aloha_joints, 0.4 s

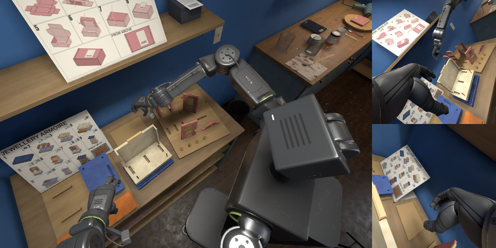R joints 106 32 -118 95 53 -48 80, 633 -107 337, 16 5 -99, 98 8 16, 32, tips 13 17 105, 20 62 105, 6 62 105, -9 33 55, -18 33 50. L joints 77 82 -57 119 114 -62 -20, 441 252 474, 11 -17 -98, -55 81 -21, 66, tips 13 0 105, 20 -79 105, 5 -78 105, -8 -34 55, -18 -33 50. Torso joints 911. Base. Camera 221 258 1069, 22 -48 -85, -89 -46 4
[1.343, 1.431, -0.996, 2.069, 1.994, -1.082, -0.354, 0.82, 0.013, 0.000, 0.105, 0.020, -0.079, 0.105, 0.005, -0.078, 0.105, -0.008, -0.034, 0.055, -0.018, -0.033, 0.050, 1.844, 0.567, -2.064, 1.664, 0.929, -0.835, 1.399, 0.40, 0.013, 0.017, 0.105, 0.020, 0.062, 0.105, 0.006, 0.062, 0.105, -0.009, 0.033, 0.055, -0.018, 0.033, 0.050, 0.911, 0.000, 0.000, 0.000]

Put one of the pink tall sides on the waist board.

[1.343, 1.431, -0.996, 2.069, 1.993, -1.081, -0.354, 0.82, 0.013, 0.001, 0.104, 0.020, -0.078, 0.105, 0.005, -0.078, 0.105, -0.008, -0.034, 0.054, -0.018, -0.033, 0.050, 1.902, 0.666, -2.179, 1.579, 1.026, -0.600, 0.889, 0.41, 0.013, 0.017, 0.105, 0.020, 0.062, 0.105, 0.006, 0.062, 0.105, -0.009, 0.034, 0.055, -0.017, 0.033, 0.050, 0.912, 0.000, 0.000, 0.000]
